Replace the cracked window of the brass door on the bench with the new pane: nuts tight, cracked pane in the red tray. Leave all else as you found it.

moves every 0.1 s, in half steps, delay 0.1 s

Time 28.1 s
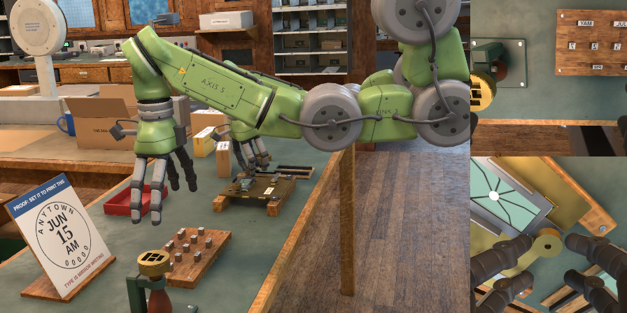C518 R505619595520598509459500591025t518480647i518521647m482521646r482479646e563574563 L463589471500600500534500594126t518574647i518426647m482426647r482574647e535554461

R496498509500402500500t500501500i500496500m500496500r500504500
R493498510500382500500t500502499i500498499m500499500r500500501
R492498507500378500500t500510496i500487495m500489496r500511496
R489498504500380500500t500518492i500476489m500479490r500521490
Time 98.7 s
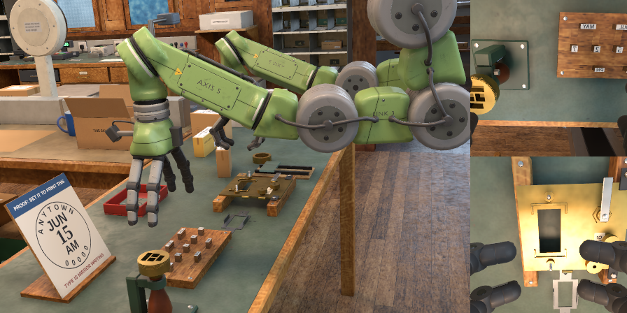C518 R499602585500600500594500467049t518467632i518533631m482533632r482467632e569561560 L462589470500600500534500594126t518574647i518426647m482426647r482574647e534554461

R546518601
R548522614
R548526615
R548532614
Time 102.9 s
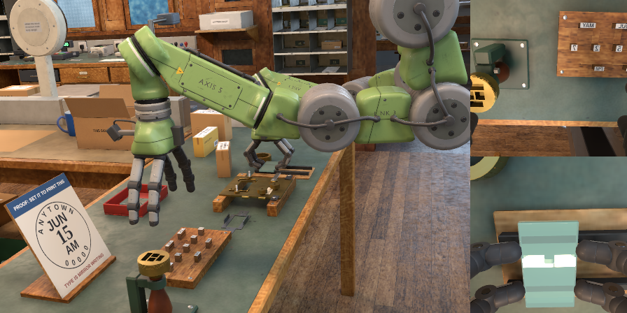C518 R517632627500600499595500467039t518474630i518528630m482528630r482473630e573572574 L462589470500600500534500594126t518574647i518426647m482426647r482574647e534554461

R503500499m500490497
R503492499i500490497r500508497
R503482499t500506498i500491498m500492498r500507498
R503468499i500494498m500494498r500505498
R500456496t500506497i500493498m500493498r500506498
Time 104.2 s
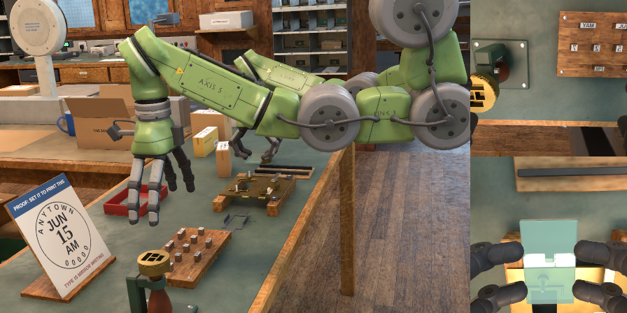C518 R504615598500600500595500467037t518474631i518527630m482527630r482474630e571568563 L462589470500600500534500594126t518574647i518426647m482426647r482574647e534554461

R464514411
R475524434
R487530464
R496530489
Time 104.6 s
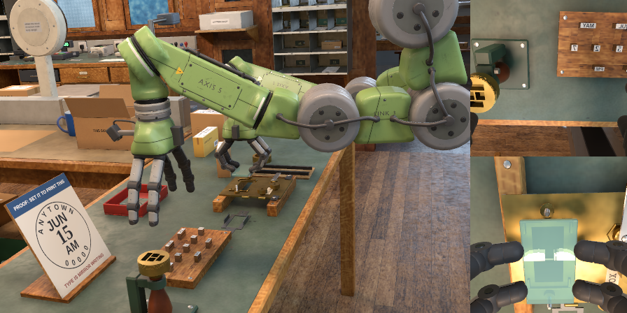C518 R497618582500600500595500467037t518474631i518527630m482527630r482474630e570570559 L462589470500600500534500594126t518574647i518426647m482426647r482574647e534554461

R502526501
R504518502
R502510501
Re500496500
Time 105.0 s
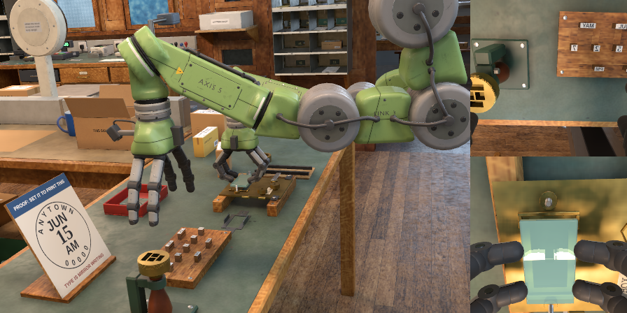C518 R497624581500600500595500467037t518474631i518527630m482527630r482474630e570573559 L462589470500600500534500594126t518574647i518426647m482426647r482574647e534554461

hold
hold
hold
hold
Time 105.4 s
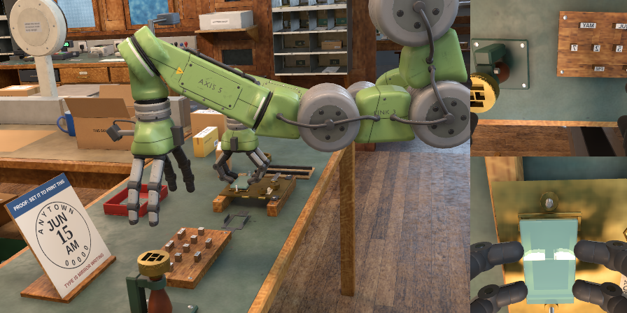C518 R496624581500600500595500467037t518474631i518527630m482527630r482474630e570573559 L462589470500600500534500594126t518574647i518426647m482426647r482574647e534554461

hold
R504498502
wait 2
Rt500507496i500490496m500491497
hold
R502498496499500497500
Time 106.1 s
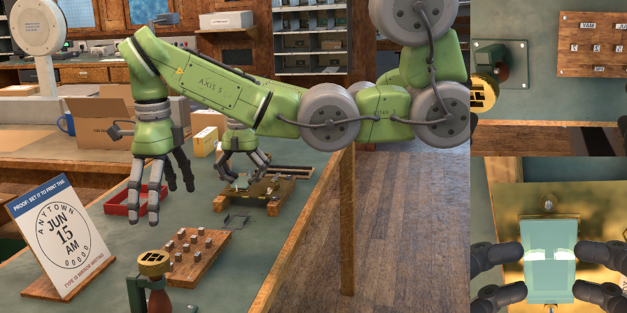C518 R497624581500600500595500467037t518474631i518527630m482527630r482474630e570573559 L462589470500600500534500594126t518574647i518426647m482426647r482574647e534554461

R503498495496500494500
R503500495495500493500
R503504499496500496500
R504506502
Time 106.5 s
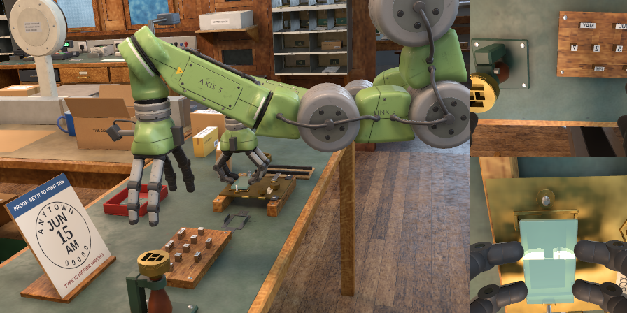C518 R497625580504600497594495467037t518474631i518527630m482527630r482474630e568571559 L462589470500600500534500594126t518574647i518426647m482426647r482574647e534554461

R504502504
R504500504
R504502502505500498500
R500502500
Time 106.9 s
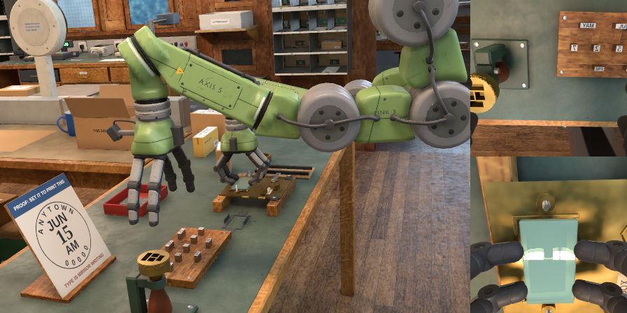C518 R497625581504600498594495468037t518474631i518527630m482527630r482474630e568572559 L462589470500600500534500594126t518574647i518426647m482426647r482574647e534554461

R497502501504500497500
R499502502503500504500
R502502501504500511500
R503502499504500511500
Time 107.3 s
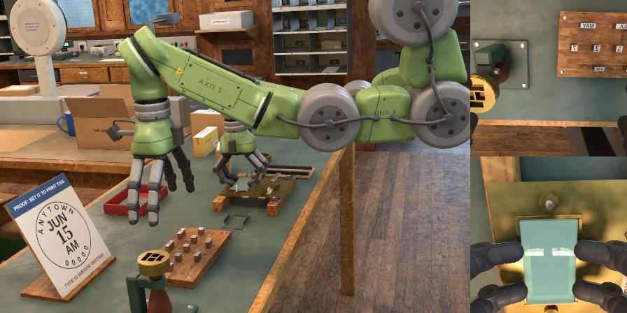C518 R497626581502600500595498467037t518474631i518527630m482527630r482474630e569573559 L462589470500600500534500594126t518574647i518426647m482426647r482574647e534554461

R504502497
hold
hold
hold
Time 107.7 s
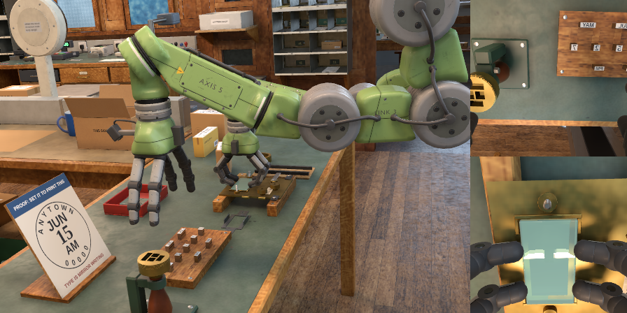C518 R497626581500600501595500467037t519474631i518527630m482527630r482474630e570574558 L462589470500600500534500594126t518574647i518426647m482426647r482574647e534554461

Rt500504498i500495498m500495499r500504499
R502500501t500500501i500499500m500499500r500501500
Rt500499500i500501500m500501500r500499500
R503498499t500498500i500502500m500502500r500498500
R503494499t500497500i500503500m500503500r500497500
R503486499t500496500i500504500m500504500r500496500
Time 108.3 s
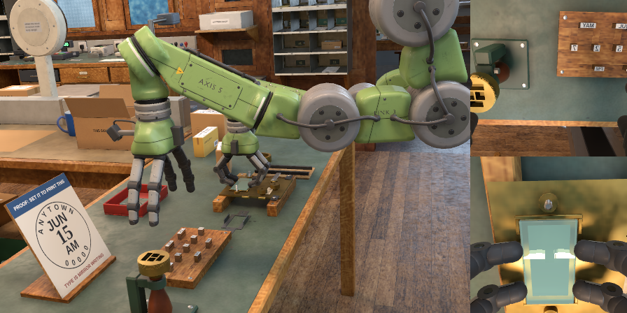C518 R497626581500600501595500467039t519473631i518528630m482528630r482473630e570574558 L462589470500600500534500594126t518574647i518426647m482426647r482574647e534554461

R502478501t500495501i500504501m500504501r500495501
R502474501i500503502m500503502r500496502
R503466499
R503464499m500501501
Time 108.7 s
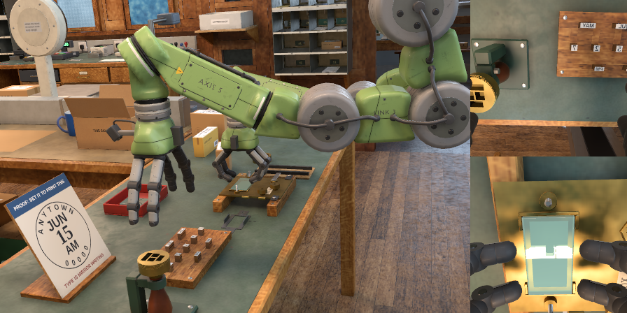C518 R497621581500600501595501467049t519467632i518532632m482532631r482468631e570571558 L462589470500600500534500594126t518574647i518426647m482426647r482574647e534554461

R503474499r500499500
hold
hold
hold
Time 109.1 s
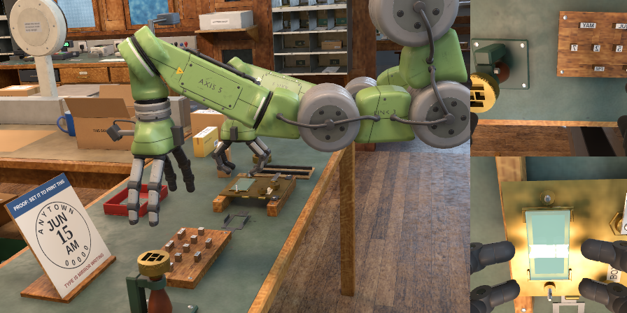C518 R497617581500600501595500467050t519467632i518533632m482533632r482467632e570570558 L462589470500600500534500594126t518574647i518426647m482426647r482574647e534554461

hold
Rt500495505i500505505m500505505r500495505
Rt500485512i500518513m500518513r500482513
Rt500470514i500527514m500527514r500473514
Rt500467509i500530509m500530509r500470509
Rt500476503i500522503m500522503r500479503
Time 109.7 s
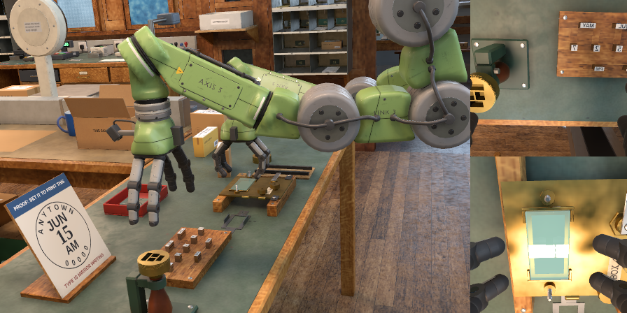C518 R497617581500600501595500467095t519444646i518555646m482555646r482445645e570570558 L462589470500600500534500594126t518574647i518426647m482426647r482574647e534554461

Rt500488500i500514500m500514500r500486500
hold
hold
R502496501t500505500i500497500m500497500r500504500
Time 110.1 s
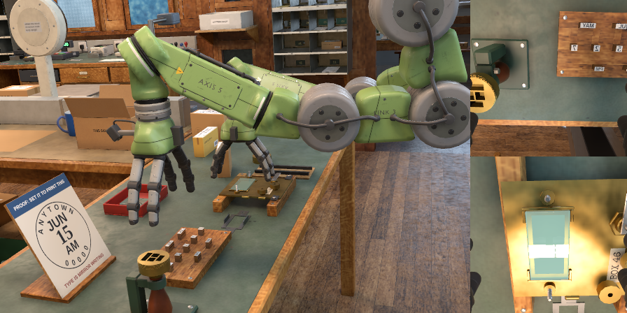C518 R497617581500600501595500467126t519426647i518574647m482574647r482426646e570570558 L462589470500600500534500594126t518574647i518426647m482426647r482574647e534554461

R502490501t500512500i500491500m500491500r500510500
R502484501t500512500i500489500m500488500r500512500
R502480496t500509500i500489500m500489500r500512500
R500474487t500506500i500490500m500489500r500512500
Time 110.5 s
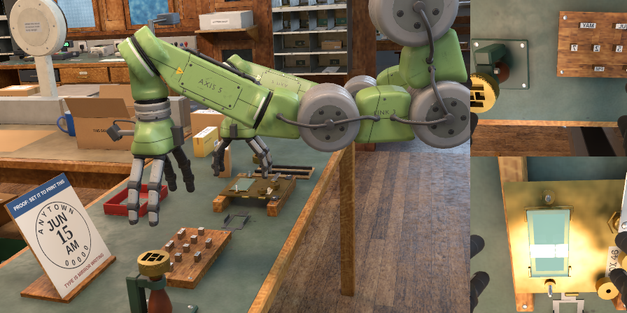C518 R497615581500600501595500467107t519439647i518562647m482562647r482439647e569568558 L462589470500600500534500594126t518574647i518426647m482426647r482574647e534554461

R498472472t500505500i500490500m500489500r500512500
R495484451t500505500i500490500m500489500r500512500
R494504432t500505500i500490500m500489500r500512500
R491518424t500507500i500490500m500489500r500512500
